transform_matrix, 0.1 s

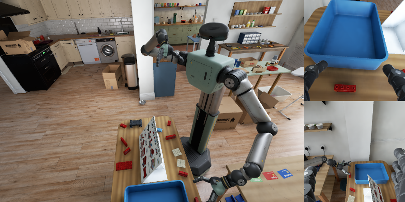R 431 2 1570, 41 86 -29, 90 -43 1, 126, tips 0 -75 145, 23 74 147, 0 74 147, -23 74 147. L 563 490 963, 74 -37 -56, -45 -89 0, 96, tips 0 59 146, 23 -101 130, 0 -54 147, -23 -101 130. Base. Camera 945 615 1883, -42 -67 -61, -84 54 -3
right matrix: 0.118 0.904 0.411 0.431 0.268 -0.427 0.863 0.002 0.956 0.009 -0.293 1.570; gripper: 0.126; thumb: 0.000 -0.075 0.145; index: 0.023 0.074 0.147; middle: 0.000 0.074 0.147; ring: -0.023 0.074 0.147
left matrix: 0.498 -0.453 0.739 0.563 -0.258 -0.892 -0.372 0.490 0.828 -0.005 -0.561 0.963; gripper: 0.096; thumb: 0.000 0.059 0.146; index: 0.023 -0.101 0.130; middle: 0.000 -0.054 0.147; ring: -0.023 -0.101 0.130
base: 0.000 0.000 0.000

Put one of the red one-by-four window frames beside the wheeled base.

right matrix: 0.116 0.904 0.411 0.431 0.267 -0.427 0.864 0.002 0.957 0.009 -0.291 1.570
left matrix: 0.500 -0.450 0.740 0.565 -0.259 -0.893 -0.368 0.496 0.826 -0.008 -0.563 0.931; gripper: 0.088; thumb: 0.000 0.053 0.145; index: 0.023 -0.103 0.129; middle: 0.000 -0.050 0.147; ring: -0.023 -0.103 0.129
